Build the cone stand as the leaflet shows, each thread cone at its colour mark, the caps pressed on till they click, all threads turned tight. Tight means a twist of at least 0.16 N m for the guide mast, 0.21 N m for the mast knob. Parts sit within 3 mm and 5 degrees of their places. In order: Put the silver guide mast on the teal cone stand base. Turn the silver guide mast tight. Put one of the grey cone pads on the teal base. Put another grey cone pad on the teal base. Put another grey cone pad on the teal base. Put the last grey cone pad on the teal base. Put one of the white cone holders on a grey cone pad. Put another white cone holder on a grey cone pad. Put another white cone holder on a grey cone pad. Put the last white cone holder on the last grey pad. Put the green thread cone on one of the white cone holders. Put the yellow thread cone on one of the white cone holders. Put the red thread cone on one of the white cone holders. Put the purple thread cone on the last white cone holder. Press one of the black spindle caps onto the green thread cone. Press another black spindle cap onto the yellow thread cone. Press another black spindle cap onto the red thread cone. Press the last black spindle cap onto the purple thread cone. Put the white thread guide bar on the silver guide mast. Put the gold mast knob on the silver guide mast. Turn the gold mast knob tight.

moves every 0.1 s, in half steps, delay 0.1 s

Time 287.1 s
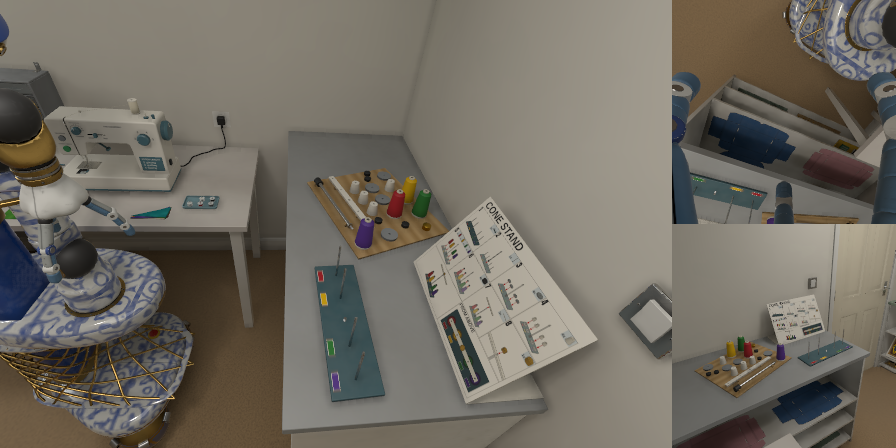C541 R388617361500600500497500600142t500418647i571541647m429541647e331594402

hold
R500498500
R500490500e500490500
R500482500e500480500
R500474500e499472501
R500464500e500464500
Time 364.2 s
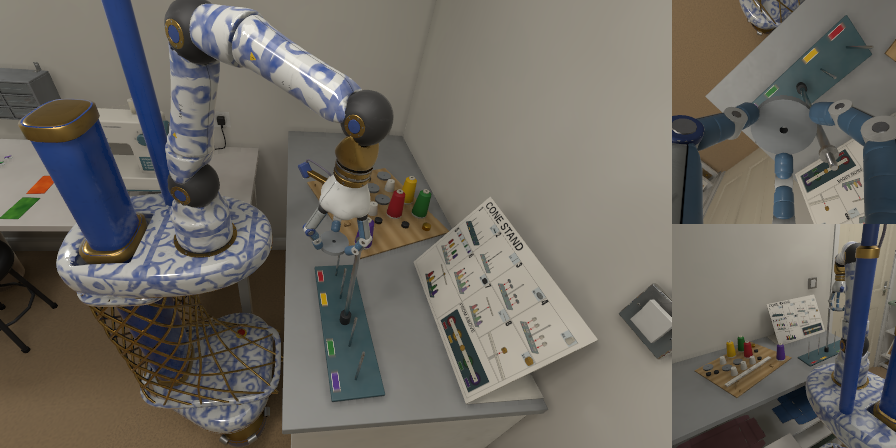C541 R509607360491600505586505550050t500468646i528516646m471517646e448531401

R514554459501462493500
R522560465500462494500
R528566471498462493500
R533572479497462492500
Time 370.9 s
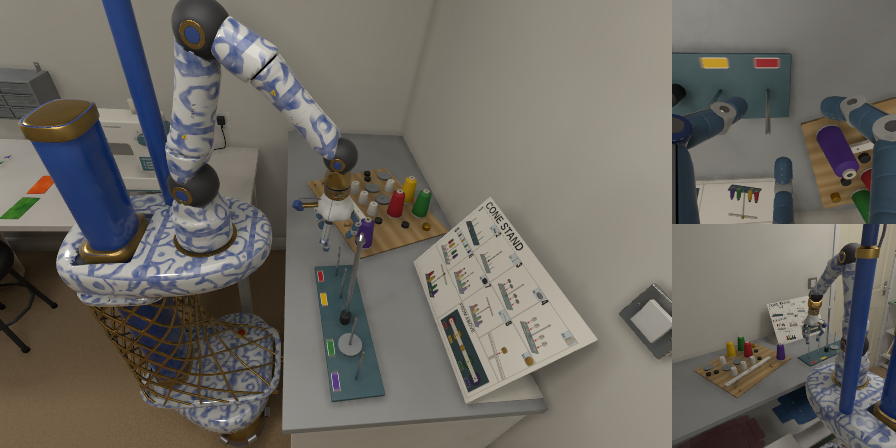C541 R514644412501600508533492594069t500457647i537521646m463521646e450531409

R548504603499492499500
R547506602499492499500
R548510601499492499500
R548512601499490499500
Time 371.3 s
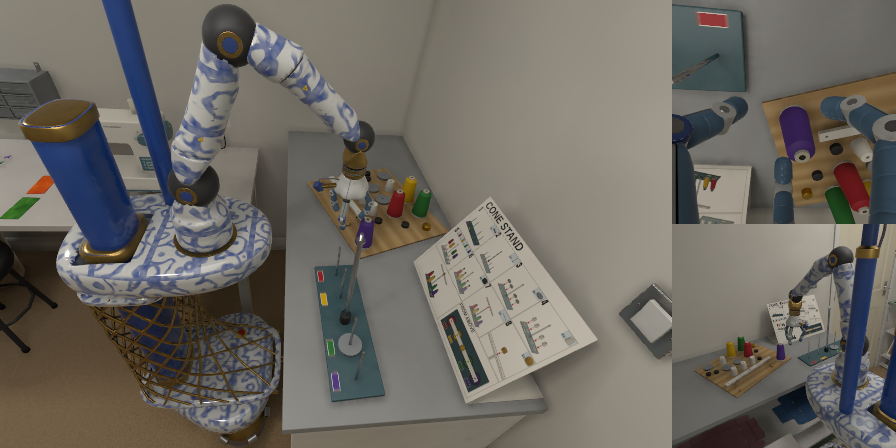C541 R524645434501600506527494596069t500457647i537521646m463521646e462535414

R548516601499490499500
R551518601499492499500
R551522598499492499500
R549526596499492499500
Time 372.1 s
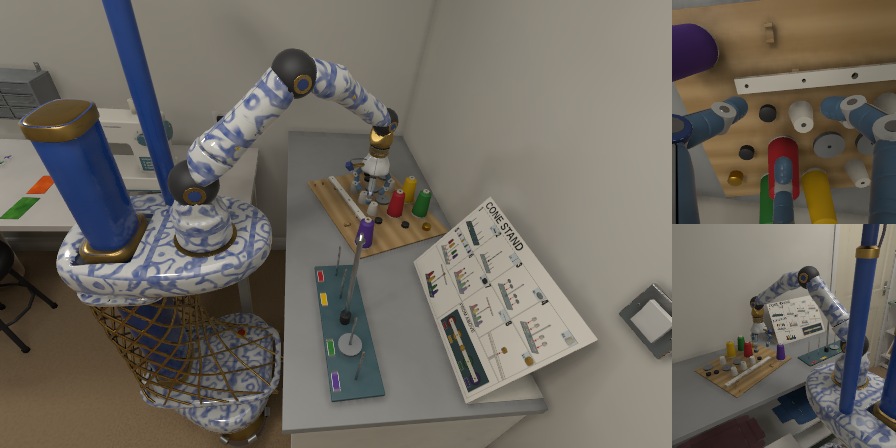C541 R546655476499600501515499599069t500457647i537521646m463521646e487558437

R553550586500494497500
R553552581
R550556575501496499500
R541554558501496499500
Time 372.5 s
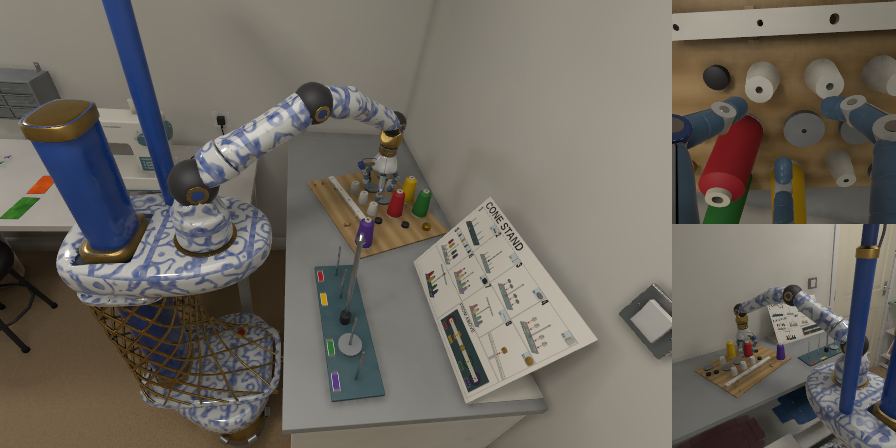C541 R557665494499600500512500599069t500457647i537521646m463521646e496582450

R526548536
R515532517
R507514504
R503504500
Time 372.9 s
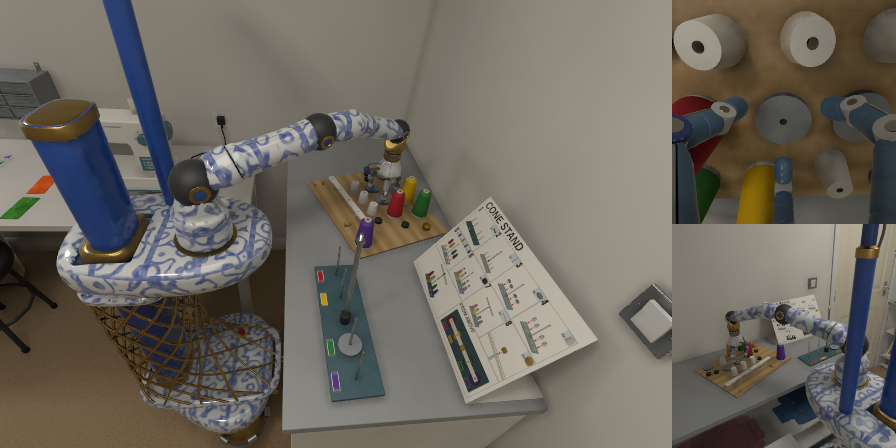C541 R562674501499600500511500599069t500457647i537521646m463521646e497595454

hold
hold
R504510501
R507520501
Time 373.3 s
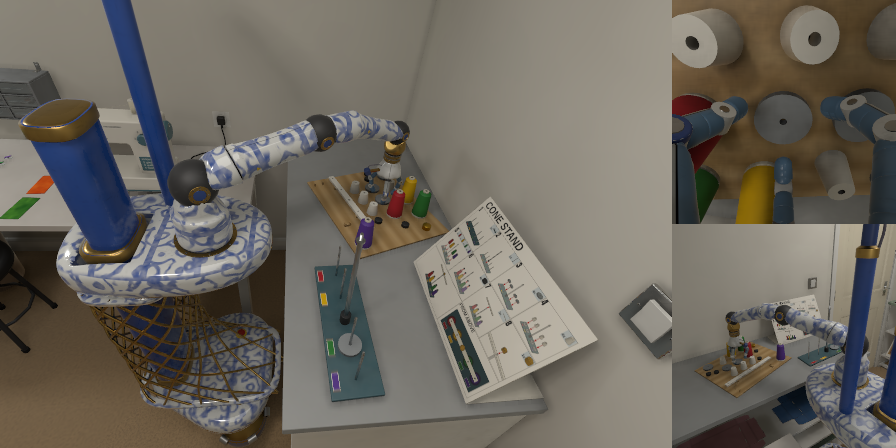C541 R562674501500600500510500599069t500457647i537521646m463521646e498596454

R507524501
R504518501
R500512500
hold
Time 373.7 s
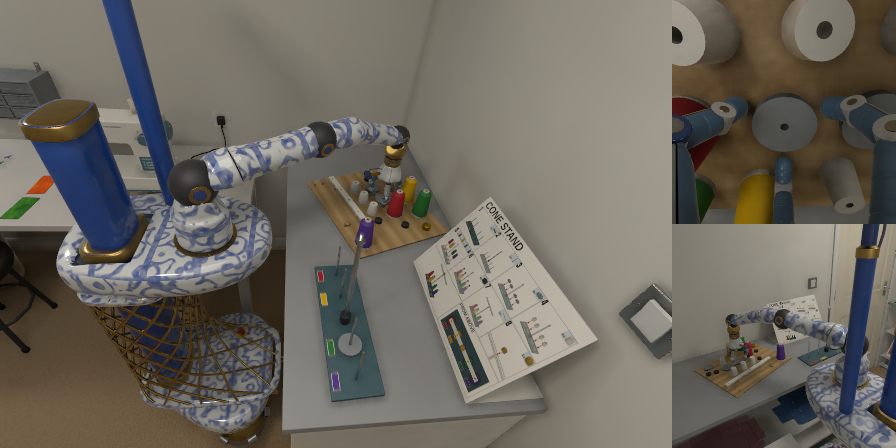C541 R563679502500600500510500599069t500457647i537521646m463521646e498601455

hold
hold
Rt500505500i496498500m505498500
R500500500500500500500t500511500i491495500m509495500
Rt500512500i490494500m510495500
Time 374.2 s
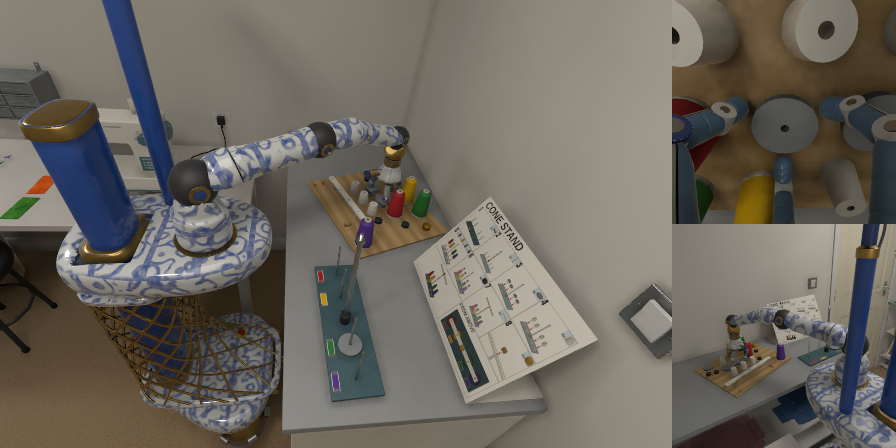C541 R563679501500600500510500599061t500462647i534520646m467519646e498601455

Rt500512500i490494500m510495500
Rt500501500i499499500m501499500
Rt500505498i494496498m506496498
Rt500509496i488493495m512493495
Rt500511496i486493495m513493495
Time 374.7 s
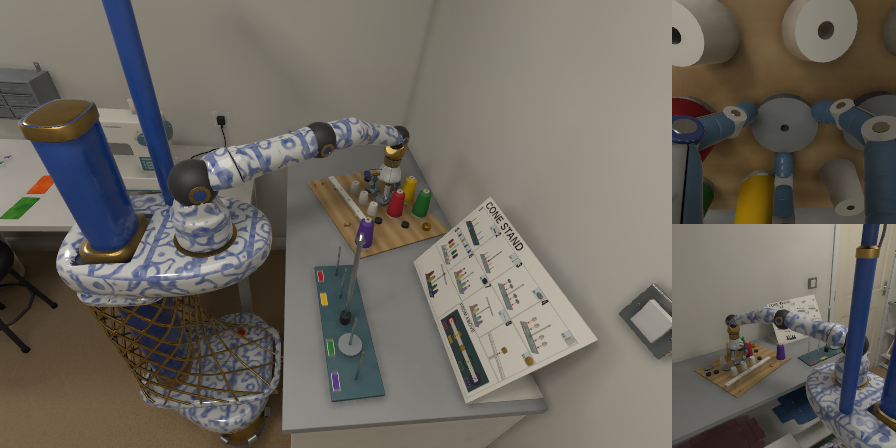C541 R563679502500600500510500599051t500467646i529517646m471516646e498601455

hold
hold
R499488499
R494464494m512494496
R484442479500498500500
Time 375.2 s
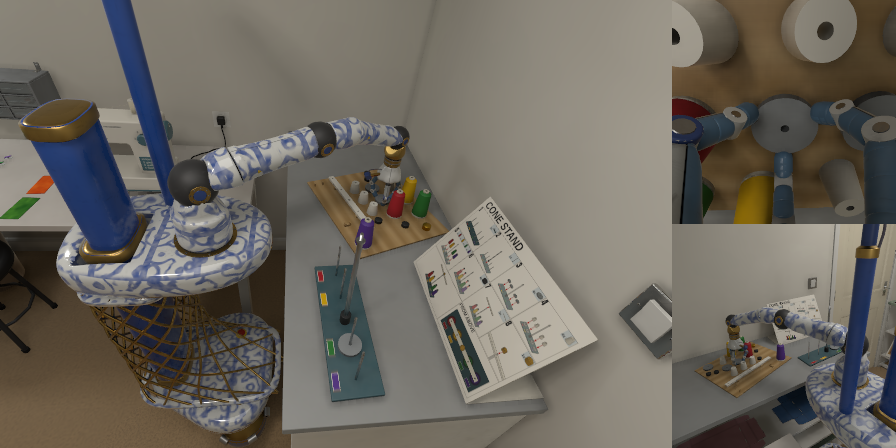C541 R563677501500600500510500599050t500468646i529517646m472516646e498597454

R466432457
R453432436
R448436424
R450442416499500501500
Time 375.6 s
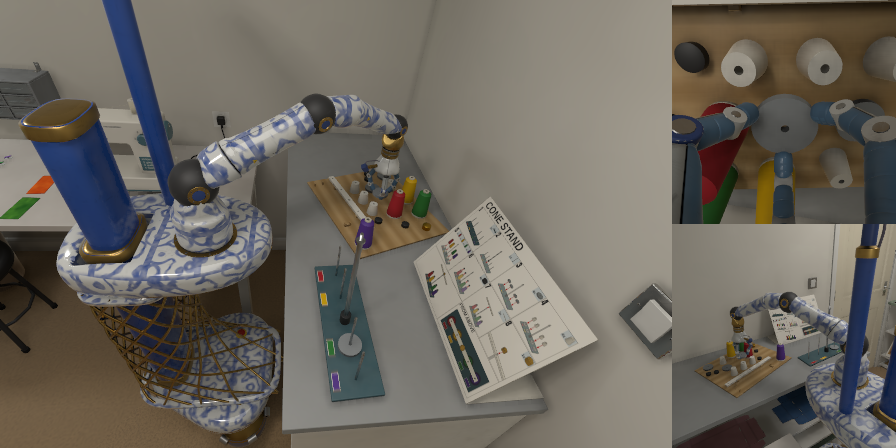C541 R555663491501600501509499600050t500468646i529517646m472516646e492570444

R454446412
R458450408499502501500i488492495
R461456405
R463460402497504503500
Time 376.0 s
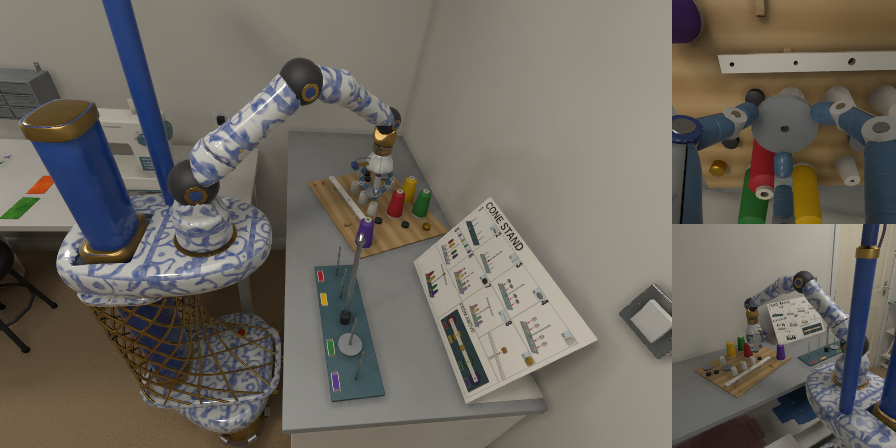C541 R546652472501600501510499599050t500468646i529517646m472516646e482551431

R466464399497504503500
R469468396499504501500
R470472395499504501500
R472474393499504501500
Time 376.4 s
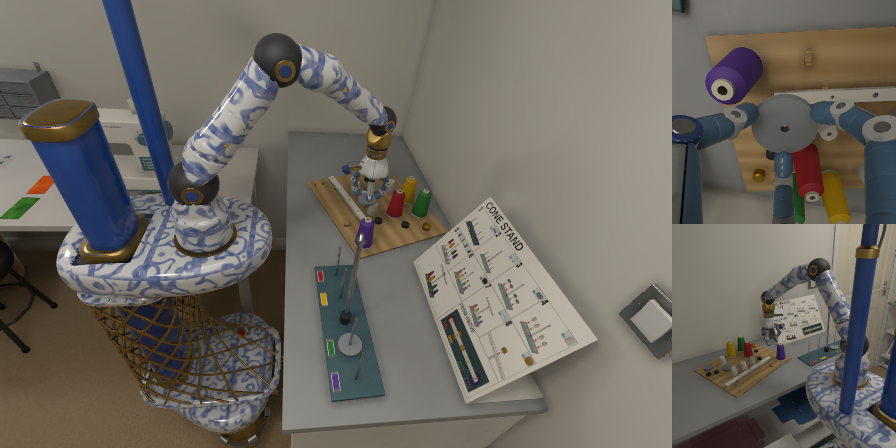C541 R538645451501600500513500599050t500468646i529517646m472516646e472541420

R475478393499506501500
R473482392499506501500
R473486392499506504500
R474488390
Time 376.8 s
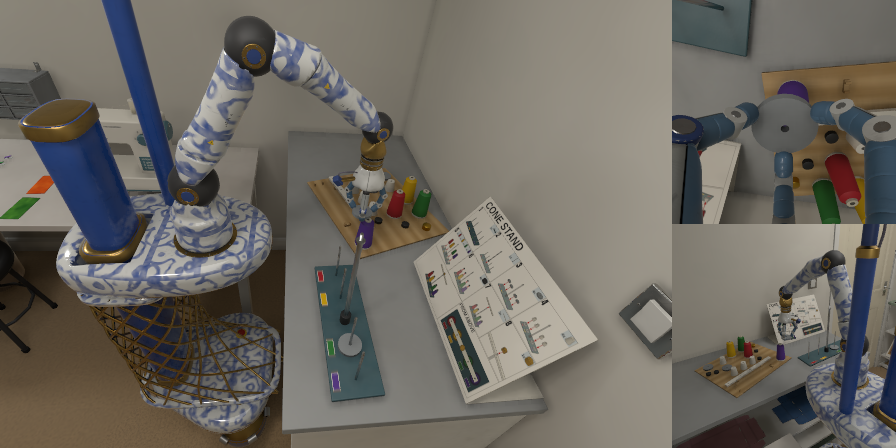C541 R532641428501600500517500599050t500468646i529517646m472516646e462535411

R476492392499504501500
R475496393500506500500
R476502392499506501500
R476508395497506500500
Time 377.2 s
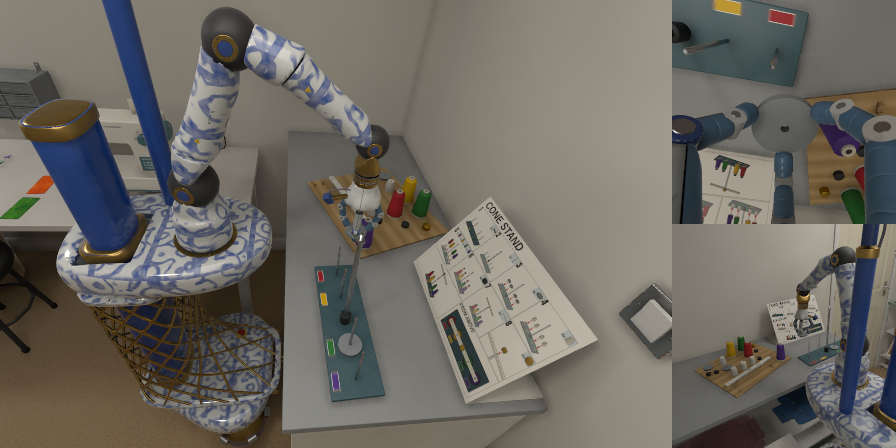C541 R526640404500600501521499598050t500468646i529517646m472516646e457533405

R478514404497506500500m513495496
R480520426
R490526455500502500500
R497522480
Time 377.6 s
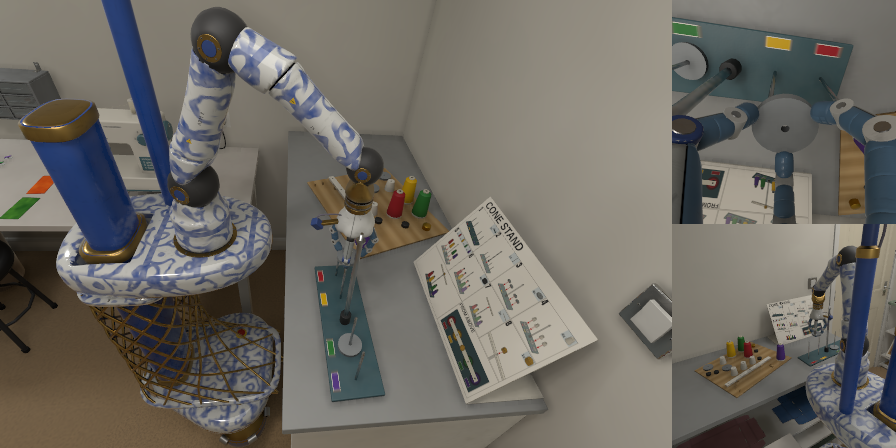C541 R521643386500600500523500597050t500468646i530517646m472517646e457533401

hold
hold
hold
R499502499
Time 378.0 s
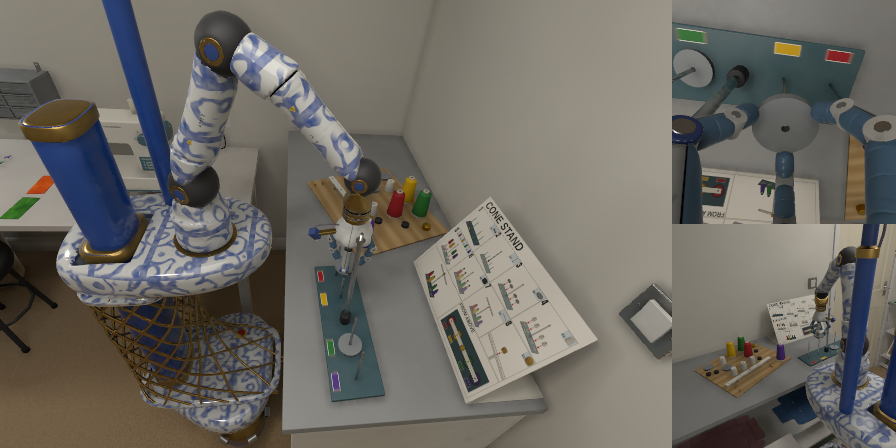C541 R521645385500600500524500597050t500468646i530517646m473517646e457534401

R497506497t500509498i486493496m511493496
R497508497
R500510500
R500510500
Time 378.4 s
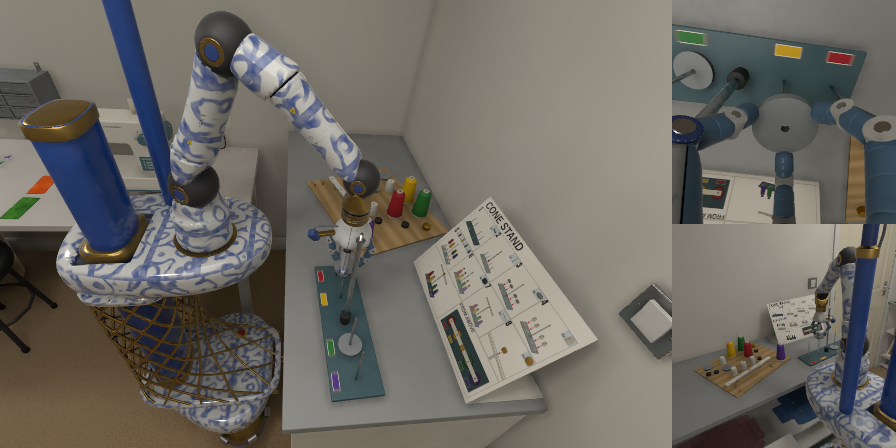C541 R520647384500600500524500597050t500468646i530517646m472516646e458534400

R500510500
R500508500
hold
R500500500
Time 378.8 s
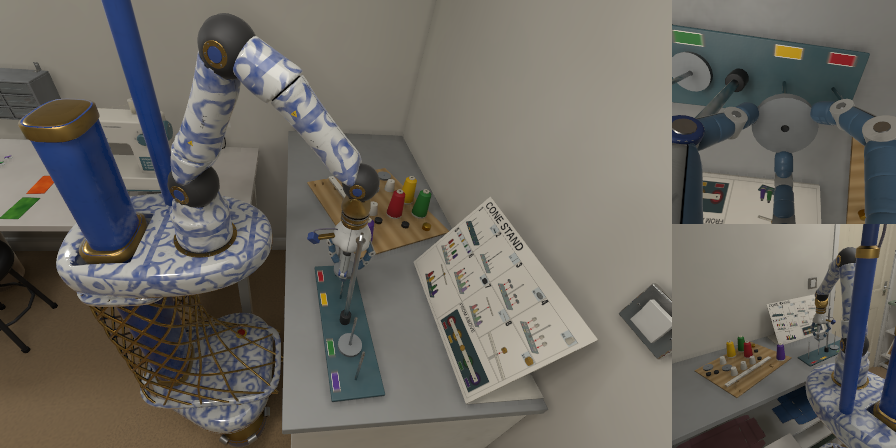C541 R520649385500600500524500597050t500468646i529517646m472516646e459535400

hold
hold
R500520500
R500542500
R501556499
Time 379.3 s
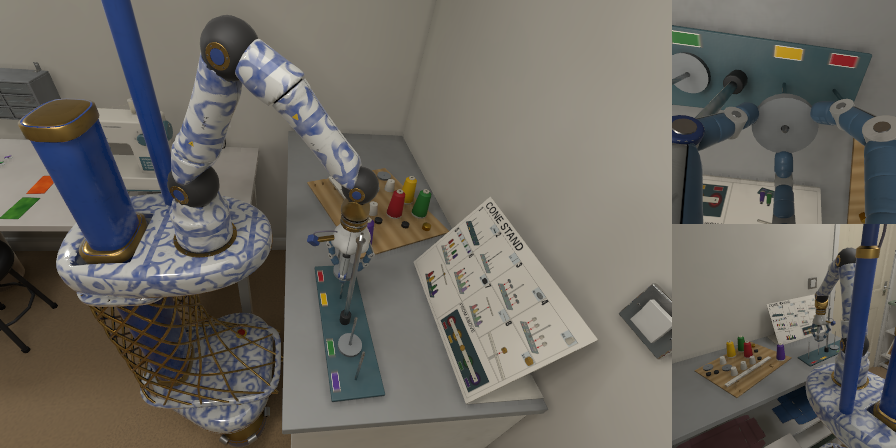C541 R520653385500600500524500597050t500468646i529517646m472516646e462536399

R500560500
R500562500
R500560500
R500550500
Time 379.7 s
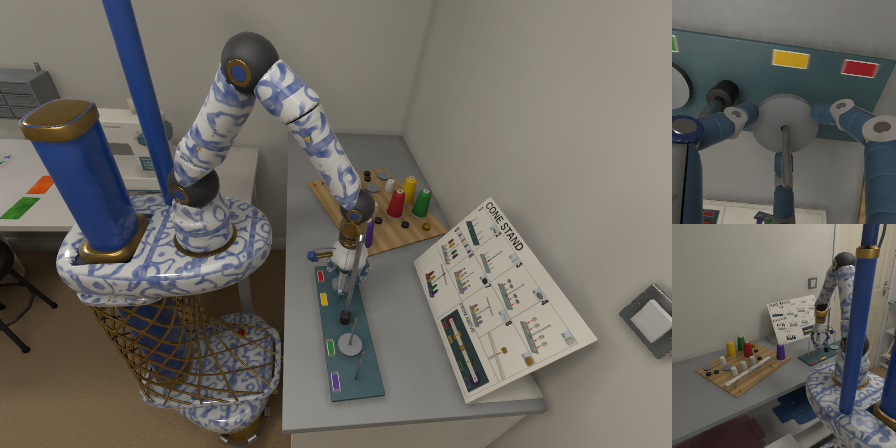C541 R521666384500600500524500597050t500468646i529517646m472516646e470541396

R499536499
R499520499
hold
hold
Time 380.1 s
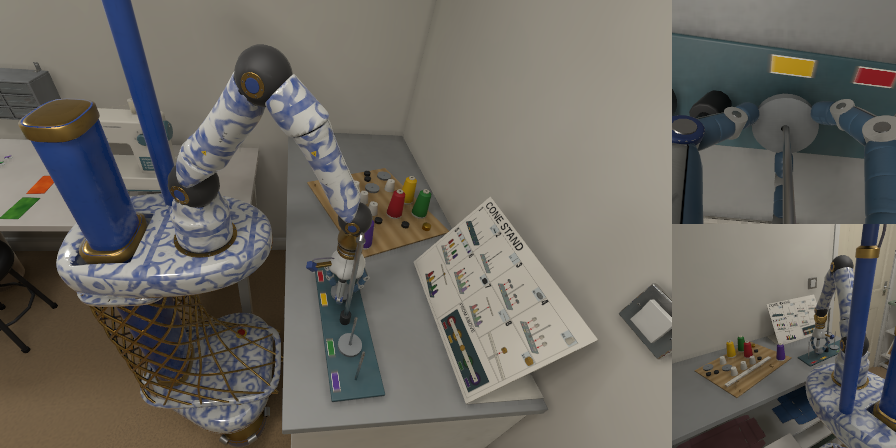C541 R520672384500600500524500597050t500468646i529517646m472516646e474543395

R500498500m512495496
Rt500507498i490494497m509496497
Rt500502499i496498499m503498499
Rt500499500i500501500m499500500
Rt500499500i501501500m499500500
